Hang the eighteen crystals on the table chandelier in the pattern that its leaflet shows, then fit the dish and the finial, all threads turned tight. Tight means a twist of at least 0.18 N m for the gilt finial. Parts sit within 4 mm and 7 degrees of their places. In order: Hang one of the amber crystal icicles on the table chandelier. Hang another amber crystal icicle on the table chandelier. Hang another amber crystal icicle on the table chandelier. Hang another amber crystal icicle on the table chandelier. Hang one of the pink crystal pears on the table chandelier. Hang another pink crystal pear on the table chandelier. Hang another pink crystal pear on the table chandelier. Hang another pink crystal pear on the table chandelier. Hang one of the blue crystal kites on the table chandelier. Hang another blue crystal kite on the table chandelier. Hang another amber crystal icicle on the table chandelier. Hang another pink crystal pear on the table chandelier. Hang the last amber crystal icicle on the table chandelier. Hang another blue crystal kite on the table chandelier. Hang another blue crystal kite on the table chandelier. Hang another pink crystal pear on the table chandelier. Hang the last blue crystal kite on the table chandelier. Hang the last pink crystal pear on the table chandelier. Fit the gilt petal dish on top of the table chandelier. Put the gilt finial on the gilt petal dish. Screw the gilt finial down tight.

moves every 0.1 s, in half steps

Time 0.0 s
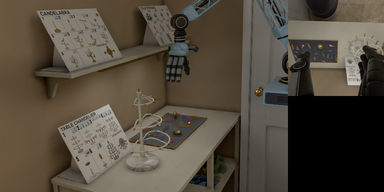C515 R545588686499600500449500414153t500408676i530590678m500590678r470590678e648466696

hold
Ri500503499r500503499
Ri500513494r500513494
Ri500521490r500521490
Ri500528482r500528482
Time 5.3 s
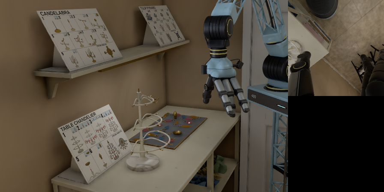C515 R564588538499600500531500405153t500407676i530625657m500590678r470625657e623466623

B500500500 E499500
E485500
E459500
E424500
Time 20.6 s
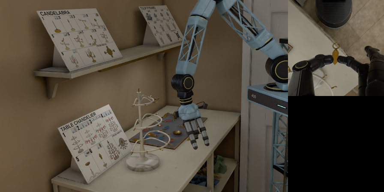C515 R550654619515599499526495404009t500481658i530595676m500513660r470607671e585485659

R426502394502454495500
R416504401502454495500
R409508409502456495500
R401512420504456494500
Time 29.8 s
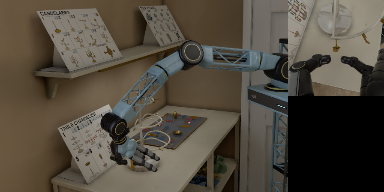C515 R475673599517588545595497469027t500474657i530624657m500523660r470625657e548555621

hold
R498492496t500499500m500502500
R495484494
R486470489496504502500
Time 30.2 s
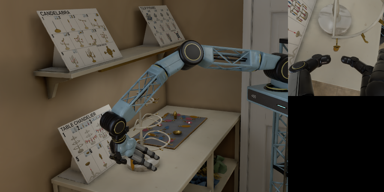C515 R475671598517588545595497469029t500473657i530624657m500525660r470625657e548554621

R475462490490512503500
R456458507481528507500
R444464526474540511500
R438470541471548515500e485498581
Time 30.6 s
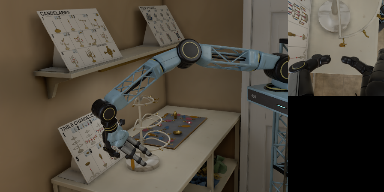C515 R466663600519594529587498450029t500473657i530624657m500525660r470625657e547553627

R439474549472550516500
R447478559473552518500
R452480565475552522500
R458484573478552523500
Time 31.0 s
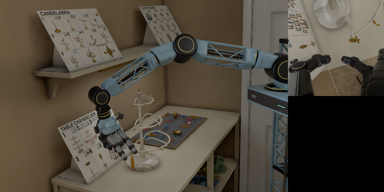C515 R455659611512599506564497423029t500473657i530624657m500525660r470625657e546549644

R461488578480552523500
R470492587483550524500
R479492596485550528500
R488494605488548529500
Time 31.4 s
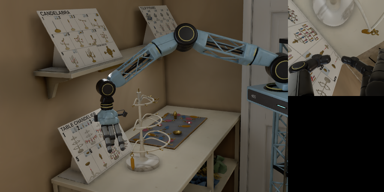C515 R448657629494600494533496406029t500473657i530624657m500525660r470625657e549538662

R499498613491546527500
R511504618494540523500
R523508621495536521500
R535510621496528518500
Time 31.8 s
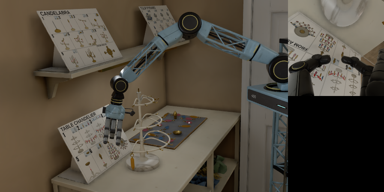C515 R451658653477597493506495400029t500473657i530624657m500525660r470625657e557525676

R544514621498522514500
R553518617499514512500
R557522612500508509500
R561526611
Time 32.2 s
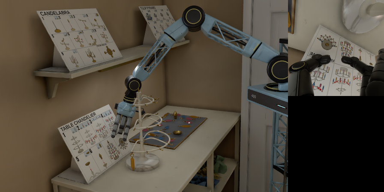C515 R461662676468595495498494400029t500473657i530624657m500525660r470625657e565517688

R563528607501498502500
R567532605500494500500
R568536602498490501500
R565542602497484499500
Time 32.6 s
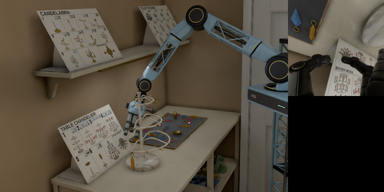C515 R475669698468595493503494400029t500473657i530624657m500525660r470625657e573517705

R560550600499482498500
R545558594498480501500
R528564582498480501500
R508558565497484504500
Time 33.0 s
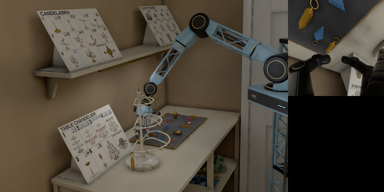C515 R483681716470595488517493402029t500473657i530624657m500525660r470625657e581528726

R491546540498488505500
R489530519
R491516509
R496506504501500502500
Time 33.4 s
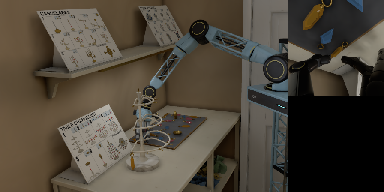C515 R481687721468594486521493402029t500473657i530624657m500525660r470625657e583538733

hold
hold
hold
R497506495
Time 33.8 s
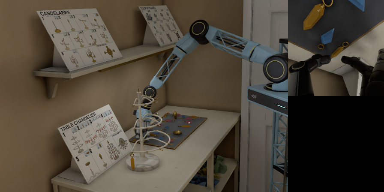C515 R481687721468594487521494402029t500473657i530624657m500525660r470625657e583538734

R494512492500502500500
R494520492
R495524494
R498524496
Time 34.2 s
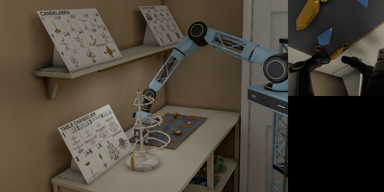C515 R480691719468594487520493402029t500473657i530624657m500525660r470625657e580540732

R499522498
R500516500
R500510500
hold
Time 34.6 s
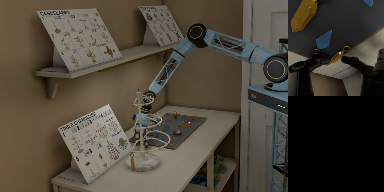C515 R480694719467594487520494402029t500473657i530624657m500525660r470625657e579543732

Rt500499501
Rt500499502
hold
Rt500501502m500498500
Rt500504501m500495500
hold
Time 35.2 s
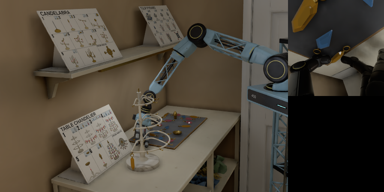C515 R480693719467594487520494402025t500475657i530624657m500523660r470625657e579542732

Rm500495500
Rt500503501m500495500
R501504497m500495500
Rt500503501m500495500
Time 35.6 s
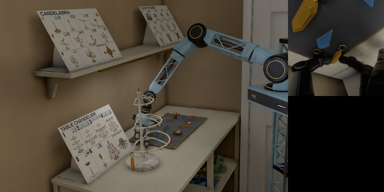C515 R480693719467594487520494402016t500478658i530624657m500517660r470625657e579543732

Rt500503500m500495500
Rt500504500m500495500
Rt500501500m500498500
Rt500501499i500499501m500497498r500498502
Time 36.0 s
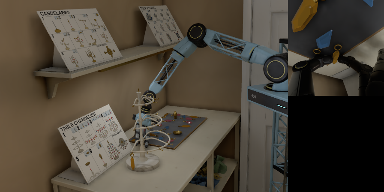C515 R480693719467594487520494402012t500479658i530624657m500514661r470625657e579543732

Rt500503498i500494505m500493496r500493506
Rt500505497i500493506m500491494
Ri500492506m500492495r500493506
Rt500506498i500492506m500491496r500492506
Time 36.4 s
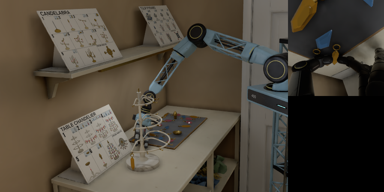C515 R480694719468594487521494402010t500480657i530617664m500513659r470618663e579543732

Ri500492506r500492506
Ri500492505r500492506
Ri500492505r500492505
Ri500492505r500492505
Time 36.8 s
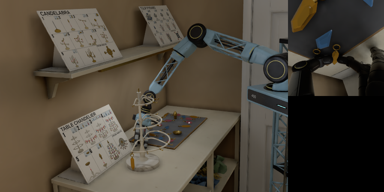C515 R480694719468594487520494402010t500480657i530608670m500513659r470608670e579543732

Ri500492505r500495503
R502496499i500492505m500492496r500494503
R502486499
R500468500500504500500
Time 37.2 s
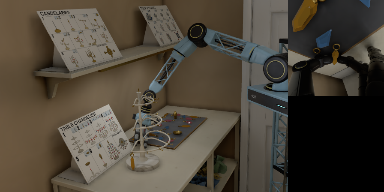C515 R480692719468594487520493402010t500480658i530601674m500513659r470601674e580542732

R504454498499510498500i500496502m500492497r500495502
R515454490501528493500t500504498m500495498r500495502
R527460486502546490500i500500499m500496499r500497501
R535464480501556488500i500499500m500495498
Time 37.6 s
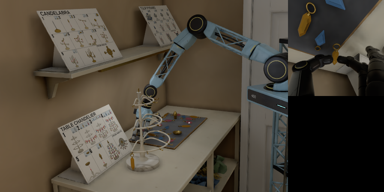C515 R483683717469595494497493400010t500480658i530598675m500513660r470596675e578529723

R543464483500558487500t500505498i500498500m500493497r500499500
R550466484499560485500i500497501m500492496
R550468479497560486500t500506497r500499501
R551468476495560487500t500507497m500491495r500499501
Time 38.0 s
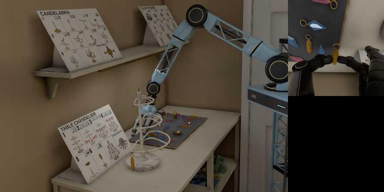C515 R493676714477597503455492411009t500480658i530596675m500513660r470596676e574515704

R554468477495560487500i500499501
R553470476494560488500m500490495
R553472471492560488500
R553472471492560488500
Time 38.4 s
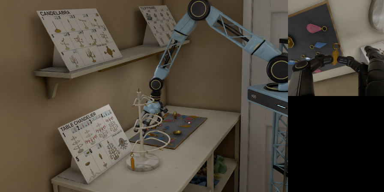C515 R504670709486599505422492439009t500481658i530595676m500513660r470595676e574505690

R552472469490560489500
R552472465489560492500
R552474465489560492500
R551476463488560495500
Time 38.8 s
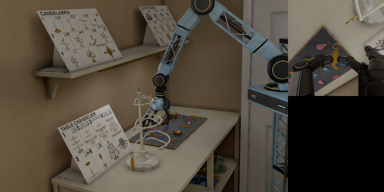C515 R515664702492600503403493478009t500481658i530595676m500513660r470595676e577498681

R549476459487560496500
R551476459487558497500
R550478457487558497500
R545480452488560499500
